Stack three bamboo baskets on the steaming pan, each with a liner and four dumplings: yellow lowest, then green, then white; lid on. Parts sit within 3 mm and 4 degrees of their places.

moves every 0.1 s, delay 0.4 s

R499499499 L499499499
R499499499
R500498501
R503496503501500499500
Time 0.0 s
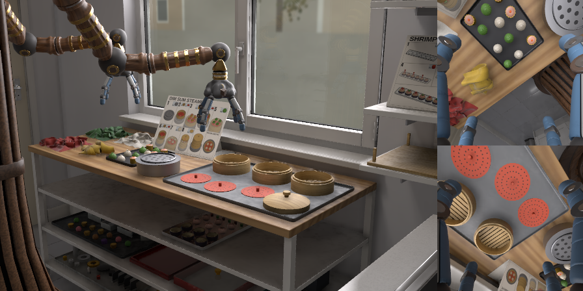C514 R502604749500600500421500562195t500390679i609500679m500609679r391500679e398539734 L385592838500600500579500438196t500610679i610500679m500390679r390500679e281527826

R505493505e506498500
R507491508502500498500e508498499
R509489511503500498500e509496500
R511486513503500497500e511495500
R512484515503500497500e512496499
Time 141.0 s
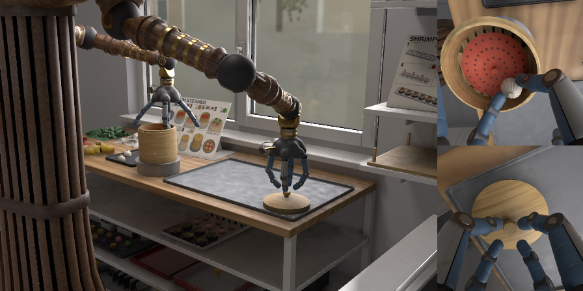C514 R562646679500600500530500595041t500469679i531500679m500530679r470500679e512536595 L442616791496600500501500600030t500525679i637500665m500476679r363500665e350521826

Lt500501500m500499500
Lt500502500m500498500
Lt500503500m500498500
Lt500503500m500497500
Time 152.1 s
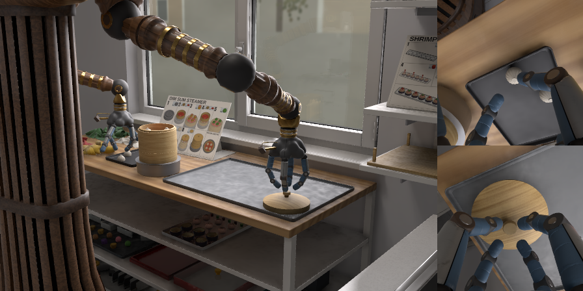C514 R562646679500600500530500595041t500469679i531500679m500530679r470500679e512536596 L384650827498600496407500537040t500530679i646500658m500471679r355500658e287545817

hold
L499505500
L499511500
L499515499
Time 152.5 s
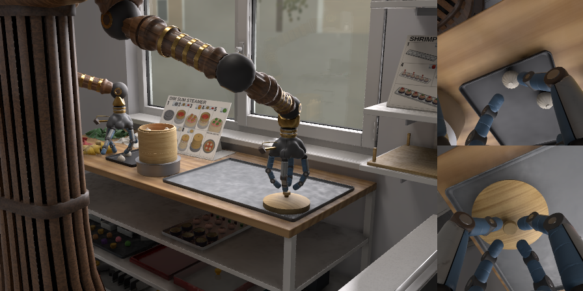C514 R562646679500600500530500595041t500469679i531500679m500530679r470500679e512536596 L383652828498600495406500535040t500530679i646500658m500471679r355500658e287547816

L499515499e506506499
L499511499e505503500
L499506500
hold
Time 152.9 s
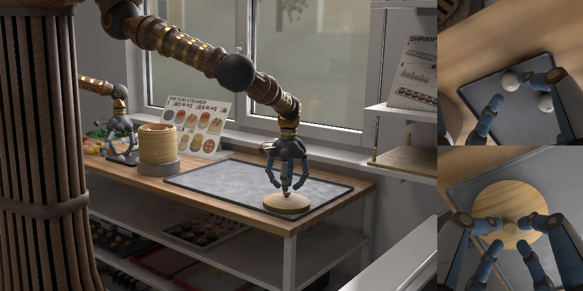C514 R562646679500600500530500595041t500469679i531500679m500530679r470500679e512536596 L383656828498600496406500535040t500530679i646500658m500471679r355500658e287548815

L499500499
Lt500496499m500502500
Lt500494499m500505500
Lt500494500
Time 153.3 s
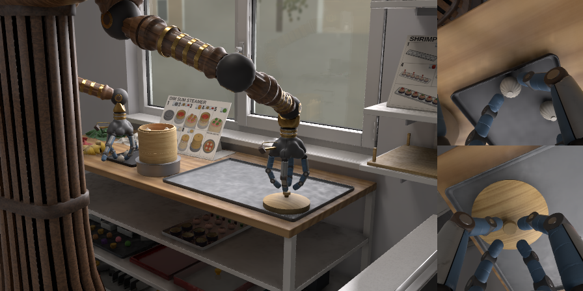C514 R562646679500600500530500595041t500469679i531500679m500530679r470500679e512536596 L383660828498600496406500535040t500530679i646500658m500471679r355500658e289550815

Lt500496500m500505500
Lt500501500m500501500
Lt500499499i497500503m500504498r503500503
L499498500i495500505r504500504
L499490500t500496499i493500505r505500504
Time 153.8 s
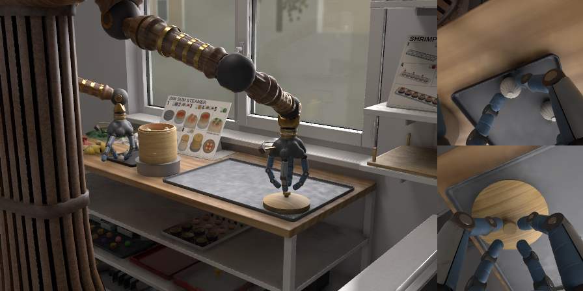C514 R562646679500600500530500595041t500469679i531500679m500530679r470500679e512536596 L383660828498600496406500535032t500525679i646500658m500474679r355500658e289550815

L500479499501499500500i495500504r507500505
L503466497500497500500m500503499r506500504
L508457494500495500500i497500502r504500503
L514453492500494500500e505482510
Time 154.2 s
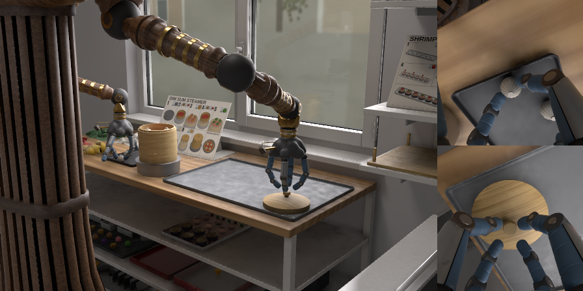C514 R562646679500600500530500595041t500469679i531500679m500530679r470500679e512536596 L383659828498600496406500535030t500525679i643500660m500475679r357500660e289550815

L518454489499494500500e511483511
L522456487499495500500e516486511
L525459485500495500500e521488511
L527461484500494500500e525489511
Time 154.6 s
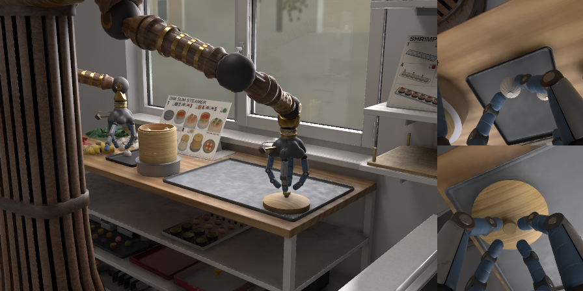C514 R562646679500600500530500595041t500469679i531500679m500530679r470500679e512536596 L386644826499600497404500530029t500524679i638500664m500475679r363500665e287545816

L529463482499494500500e528490511
L532466481499495500500
L534468480500495500500
L536472479500494500500
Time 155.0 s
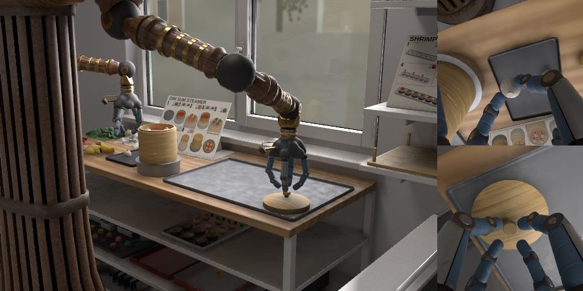C514 R562646679500600500530500595041t500469679i531500679m500530679r470500679e512536596 L396625821499600497402500521029t500524679i636500665m500475679r364500665e292538821

L537477478500494499500e541495506
L539486477500495499500e544496504
L538495477500495500500
L530503482500496500500
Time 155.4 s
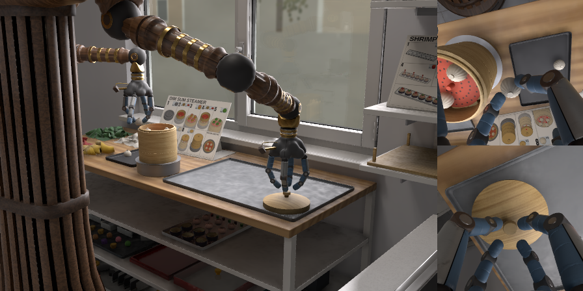C514 R562646679500600500530500595041t500469679i531500679m500530679r470500679e512536596 L411610812499600496401499513029t500524679i636500665m500475679r364500665e306534825

L519508488500497499500
L508506494
hold
L498500500
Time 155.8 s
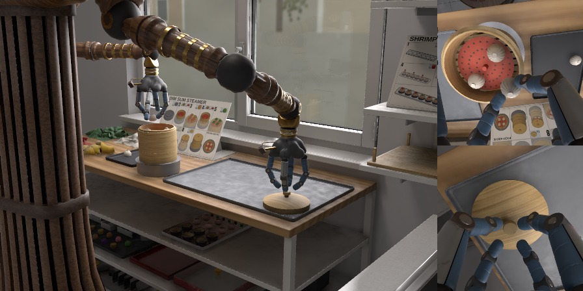C514 R562646679500600500530500595041t500469679i531500679m500530679r470500679e512536596 L428606802499600496400499504029t500523679i636500665m500475679r364500665e324533827

hold
L499501499
L499505499500499500500
L498511499
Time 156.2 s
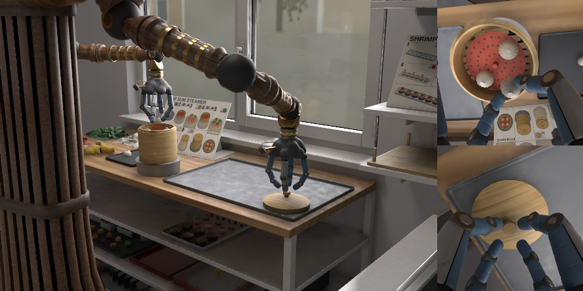C514 R562646679500600500530500595041t500469679i531500679m500530679r470500679e512536595 L432608800500600496400500502028t500523679i636500665m500475679r364500665e330535826

L498516499
L498518500
L498515500e501505498
L498512500
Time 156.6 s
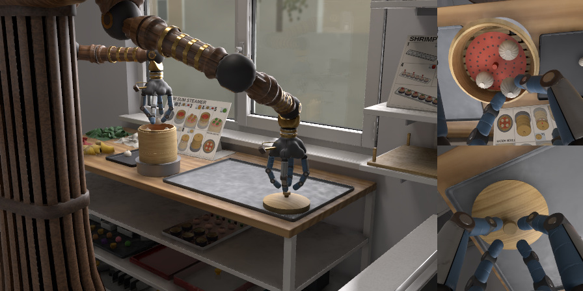C514 R562646679500600500530500595041t500469679i531500679m500530679r470500679e512536595 L432610800500600496400500502028t500523679i636500665m500475679r364500665e330536826

L499507500
L499504499m500502499
Lt500499500m500501500
Lt500501500m500499500
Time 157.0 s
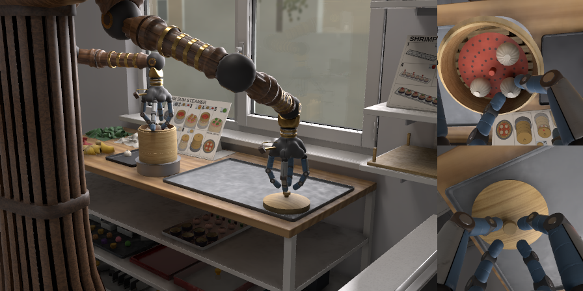C514 R562646679500600500530500595041t500469679i531500679m500530679r470500679e512536595 L431617800500600496400500502028t500523679i636500665m500476679r364500665e330540824

L498499500t500502500m500498500
Lt500503500m500498500
Lt500503500m500497500
Lt500503500m500497500
Lt500503500i504500497r496500497
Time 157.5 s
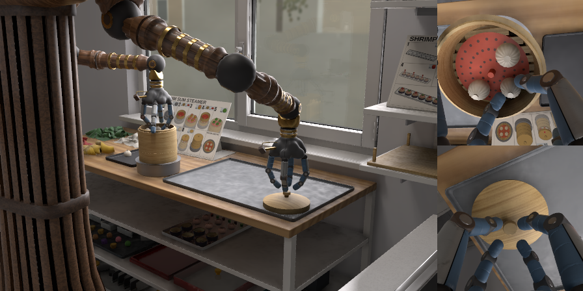C514 R562646679500600500530500595041t500469679i531500679m500530679r470500679e512536595 L432619800500600496400500502029t500524679i636500665m500475679r364500665e330541824

Li507500495r493500495
Li508500494r492500494
L499497500i506500495r494500495
L499489500i504500497r496500497
L498477500
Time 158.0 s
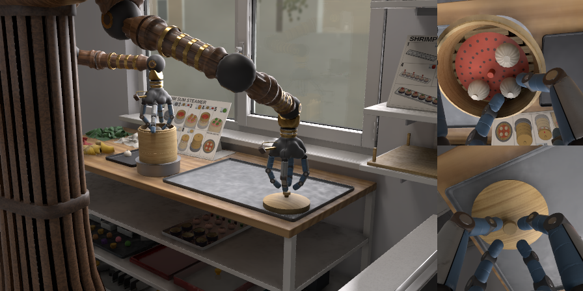C514 R562646679500600500530500595041t500469679i531500679m500530679r470500679e512536595 L432619800500600496400500502037t500528679i636500665m500471679r364500665e329541824

L496464501e500483506
L494456504e498476508
L489460510501500500500
L483472517
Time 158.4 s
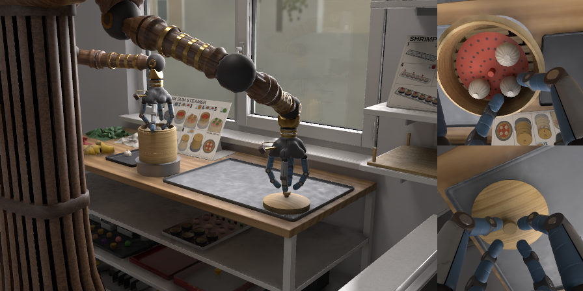C514 R562646679500600500530500595041t500469679i531500679m500530679r470500679e512536595 L432616800500600496400500502039t500529679i645500658m500471679r355500658e329539825

L476490525
L471505532501500500500e471499500
L469518533e470503498
L470526533502500500500e471507496
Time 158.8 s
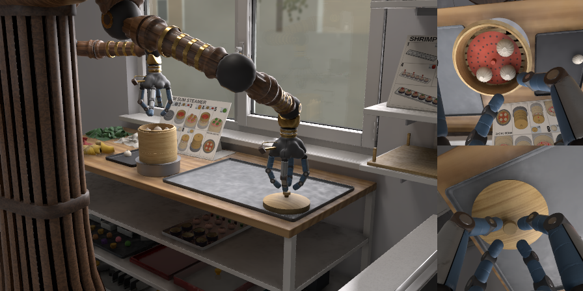C514 R562646679500600500530500595041t500469679i531500679m500530679r470500679e512536595 L429600803500600497400500502039t500529679i646500658m500471679r354500658e327531827

L471531531e474511494
L472533529e476512493
L473535528502499500500e479512493
L474537527e481514492
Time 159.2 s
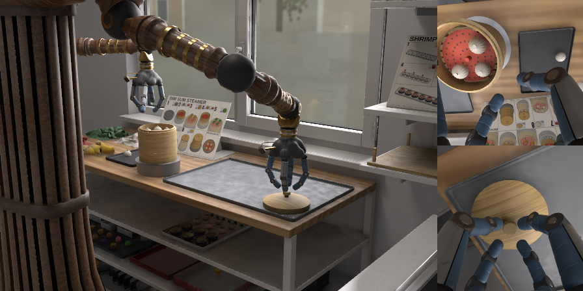C514 R562646679500600500530500595041t500469679i531500679m500530679r470500679e512536595 L417603817500600498400500502039t500529679i646500658m500471679r354500658e311531827

L474537527502500500500e484513492
L475537526502500500500e486513492
L475538525502500500500e488514492
L476539525502500500500e491514492
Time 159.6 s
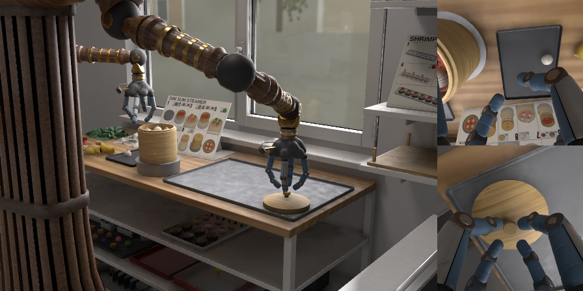C514 R562646679500600500530500595041t500469679i531500679m500530679r470500679e512536595 L407616829500600500400500501039t500529679i646500658m500471679r354500658e303535825

L477540524e493514492
L479539522502500499500e495515492
L483532517
L488522512502500500500
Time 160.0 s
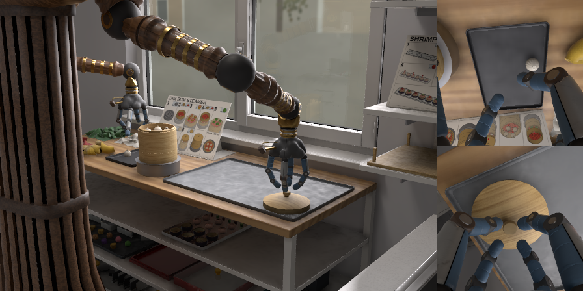C514 R562646679500600500530500595041t500469679i531500679m500530679r470500679e512536595 L396633840500600502400500502039t500529679i646500658m500471679r354500658e296541821

L493511505
L498503500
hold
hold
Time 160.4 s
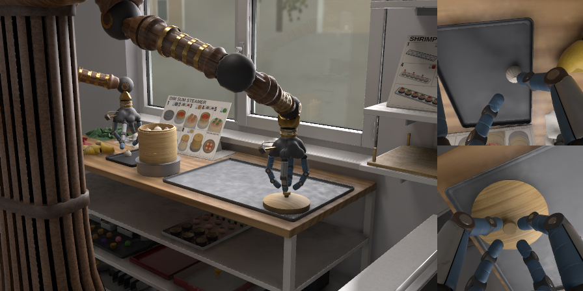C514 R562646679500600500530500595041t500469679i531500679m500530679r470500679e512536596 L388649850500600503400500502039t500529679i646500658m500471679r354500658e293547817

L499505500
L499511500
L499515499
L499515500
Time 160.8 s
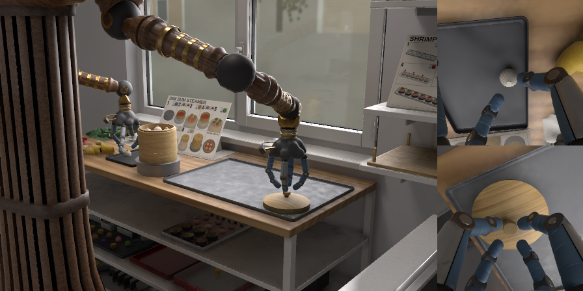C514 R562646679500600500530500595041t500469679i531500679m500530679r470500679e512536596 L387652852500600504400500502039t500529679i646500658m500471679r354500658e293548817

L499511500
L499506499
hold
hold
